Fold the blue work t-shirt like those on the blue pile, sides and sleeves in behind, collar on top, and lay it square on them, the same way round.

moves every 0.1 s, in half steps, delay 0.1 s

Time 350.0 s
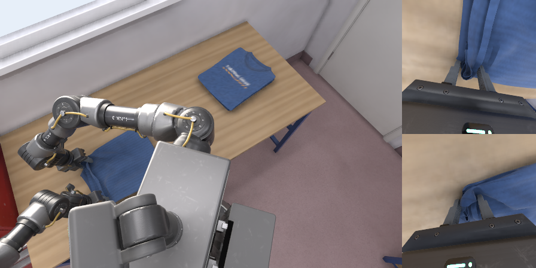C566 R361758327513598514584481550038e399656338 L388758283513598515584481551039e365654224

R508506506504500495500 L509504504504502495500
R508506506504500495500 L507504503504500495500
hold
hold
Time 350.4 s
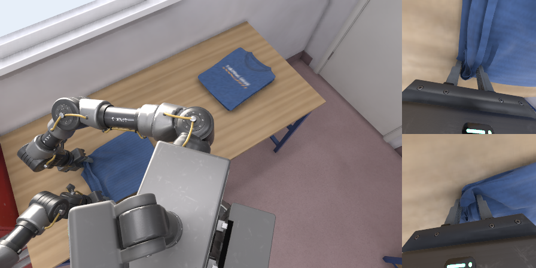C566 R362758327515598516584479550035e399656336 L388758283514597517584479550035e365654223

hold
hold
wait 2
R507508503502500496496 L505506504501500498496
R508508506504500497500 L506506505502500496500
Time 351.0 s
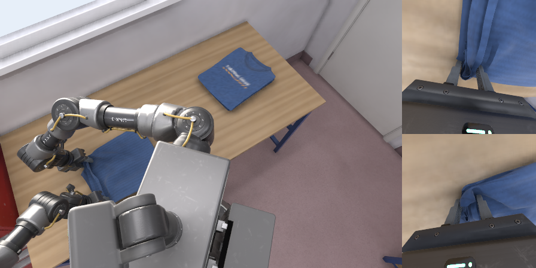C566 R362758327515598516584479550035e399656336 L388758283514597517584479550035e365654223

R508508506504500495491 L508506506503500495492
R508506506504500495500 L508504506
R507506503504500495497 L506504505504502497496
R509508504504500495500 L505504503504502495500
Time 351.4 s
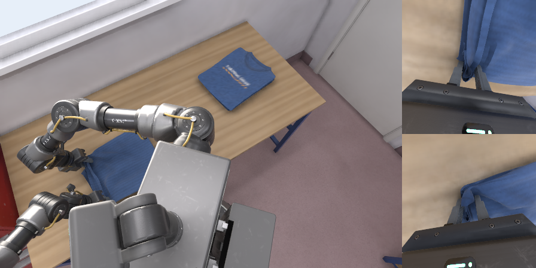C566 R363758328516597518584476549024e399657335 L389758284516597518583477550025e365655222

R507508503504500495496 L505504503504500495496
R509508504504500495500 L505506503504500495500
R508508506504500495495 L505506504504500495495
R508508506505500494500 L506506505504500495500
